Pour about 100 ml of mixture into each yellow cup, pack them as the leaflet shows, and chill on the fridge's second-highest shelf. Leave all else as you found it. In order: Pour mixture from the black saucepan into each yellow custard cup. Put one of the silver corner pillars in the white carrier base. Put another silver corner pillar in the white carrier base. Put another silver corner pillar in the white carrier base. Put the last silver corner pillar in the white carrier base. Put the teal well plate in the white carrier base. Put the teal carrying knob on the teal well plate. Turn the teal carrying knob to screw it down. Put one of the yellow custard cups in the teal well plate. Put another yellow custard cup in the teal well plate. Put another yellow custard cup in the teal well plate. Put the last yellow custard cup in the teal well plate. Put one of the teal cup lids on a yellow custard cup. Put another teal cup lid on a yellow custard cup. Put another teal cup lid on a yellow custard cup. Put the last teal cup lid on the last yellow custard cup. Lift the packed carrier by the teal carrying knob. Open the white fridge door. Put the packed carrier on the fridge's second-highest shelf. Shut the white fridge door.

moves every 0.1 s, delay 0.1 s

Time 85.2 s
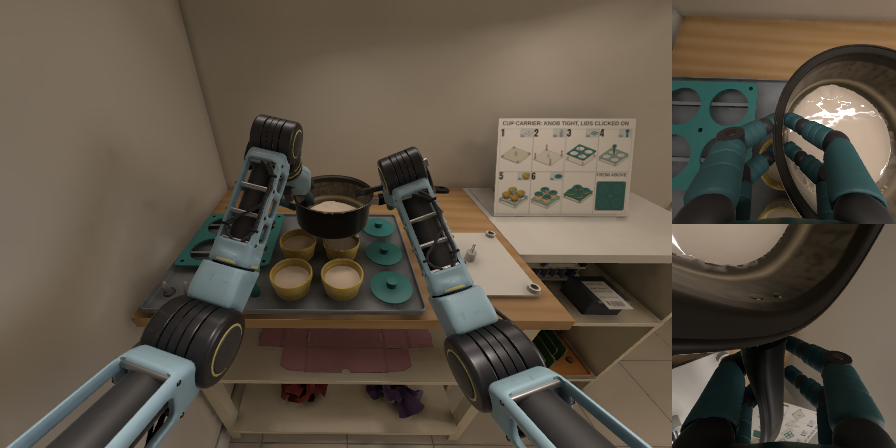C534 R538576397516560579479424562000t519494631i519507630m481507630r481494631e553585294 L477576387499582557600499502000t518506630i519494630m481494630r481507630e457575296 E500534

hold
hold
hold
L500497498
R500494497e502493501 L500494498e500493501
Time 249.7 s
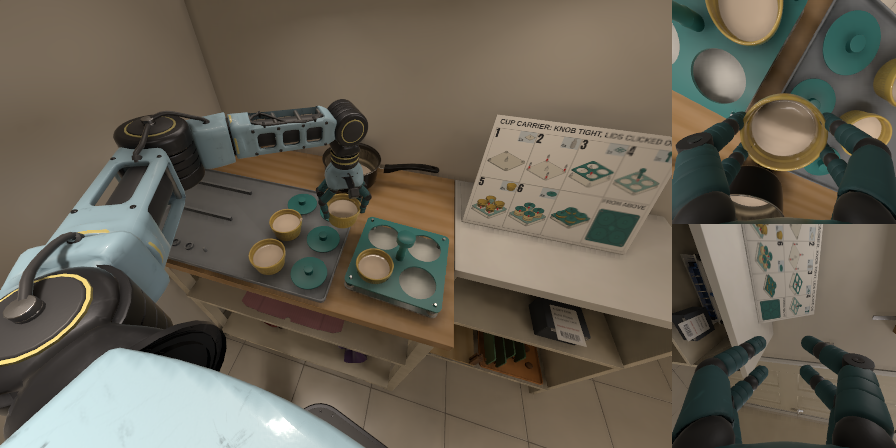C548 R636594272543520588509402518036t519474631i519526631m481526631r481474631e571603162 L510615366499600500403499474073t518545631i519455631m481456631r481545631e444555333 E532549

L555501488500488499500
L550504489500489499500
L536513490501492499500e535503498
L523520492501495499500e522507497
L510526494e512510498
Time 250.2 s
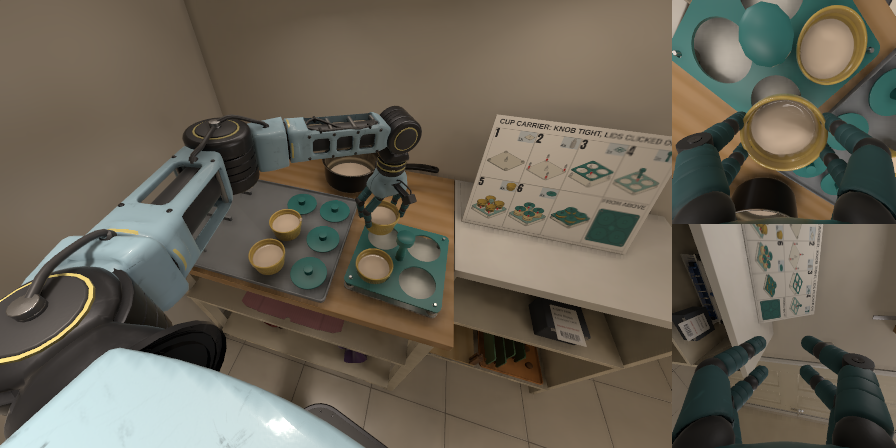C548 R636594272543520588509402518036t519474631i519526631m481526631r481474631e571603162 L531617361499600499409499459073t518545631i519455631m481456631r481545631e460556333 E532549

L503528496e506513498
L499528498
L499525499
L499520499
L499515499
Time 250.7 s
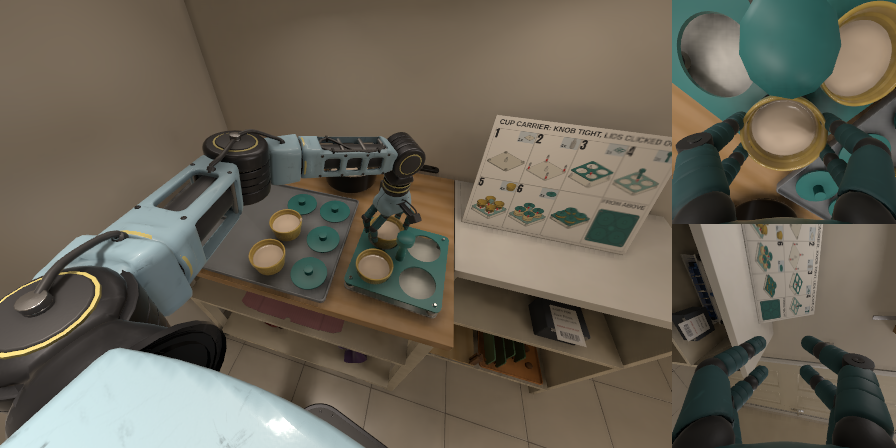C548 R636594272543520588509402518036t519474631i519526631m481526631r481474631e571603162 L534630360500600500409500458073t518545631i519455631m481456631r481545631e463562332 E532549

hold
L498503499
hold
hold
L499500500
